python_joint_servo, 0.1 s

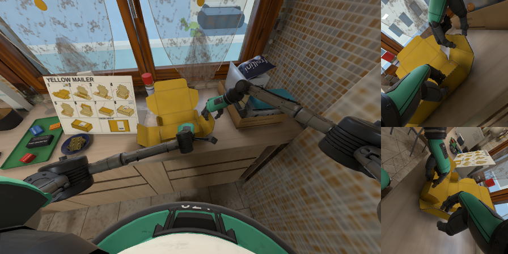R joints 64 32 -75 70 99 -57 -73, 546 -79 96, 21 1 -98, -8 100 -1, 31, tips 15 24 124, 23 69 126, 6 70 125, -10 40 66, -21 39 60. L joints 35 28 -71 105 -4 -77 77, 451 29 42, 18 1 -98, -98 -5 -18, 6, tips 16 -45 122, 22 -77 129, 6 -54 125, -10 -43 56, -22 -41 51. Torso joints 423. Base. Head 3 50. Camera 79 4 578, 64 4 -77, 6 -100 0
right.servo_j([1.117, 0.559, -1.301, 1.219, 1.729, -1.000, -1.280])
right.gripper.move(0.031)
right.move_thumb(0.015, 0.024, 0.124)
right.move_index(0.023, 0.069, 0.126)
right.move_middle(0.006, 0.070, 0.125)
right.move_ring(-0.010, 0.040, 0.066)
right.move_little(-0.021, 0.039, 0.060)
left.servo_j([0.612, 0.497, -1.245, 1.841, -0.070, -1.336, 1.337])
left.gripper.move(0.006)
left.move_thumb(0.016, -0.045, 0.122)
left.move_index(0.022, -0.077, 0.129)
left.move_middle(0.006, -0.054, 0.125)
left.move_ring(-0.010, -0.043, 0.056)
left.move_little(-0.022, -0.041, 0.051)
torso.move(0.423)
base.move(0.000, 0.000, 0.000)
head.move(0.059, 0.876)

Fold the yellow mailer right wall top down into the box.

right.gripper.move(0.021)
right.move_thumb(0.015, 0.028, 0.124)
right.move_index(0.023, 0.062, 0.126)
right.move_middle(0.006, 0.065, 0.125)
right.move_little(-0.021, 0.039, 0.059)
left.servo_j([0.612, 0.495, -1.244, 1.840, -0.070, -1.339, 1.340])
left.gripper.move(0.000)
left.move_thumb(0.018, -0.070, 0.109)
left.move_index(0.022, -0.078, 0.129)
left.move_middle(0.003, -0.026, 0.105)
left.move_little(-0.021, -0.041, 0.052)
